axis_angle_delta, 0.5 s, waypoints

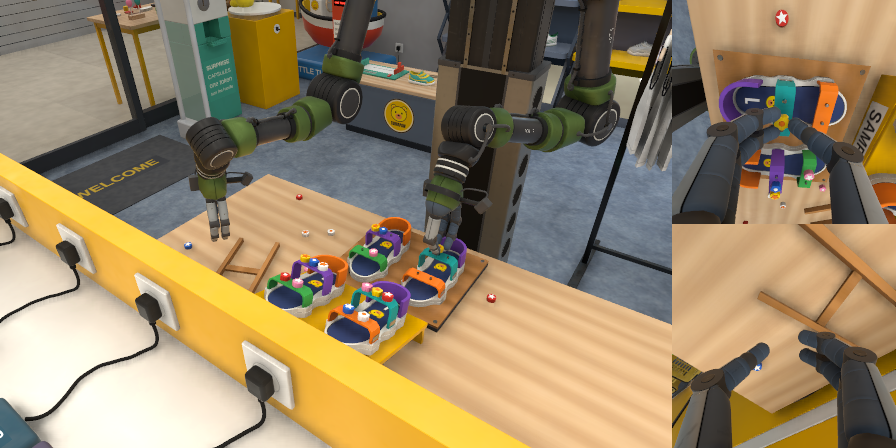R 564 -320 67, 11 2 -99, 53 85 7, 32, tips 0 -25 145, 12 24 146, -12 24 147. L 375 124 97, 0 0 -100, 100 0 0, 8, tips 0 13 145, 12 -12 146, -12 -11 147. Base. Camera 1102 438 691, -64 -51 -57, -60 80 -3

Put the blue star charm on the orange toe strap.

right position: 3.1 -8.1 -3.2; rotation: 0.00 0.32 -0.95 18.9; thumb: 0.0 -0.1 0.0; index: 0.0 0.0 0.0; middle: 0.0 0.1 0.0
left position: 0.0 -0.1 0.0; rotation: -0.85 0.53 0.01 0.2; gripper: 0.0; thumb: 0.0 -0.8 -0.3; index: 0.0 0.6 -0.2; middle: 0.0 0.8 -0.3
base: 0.0 0.0 0.0
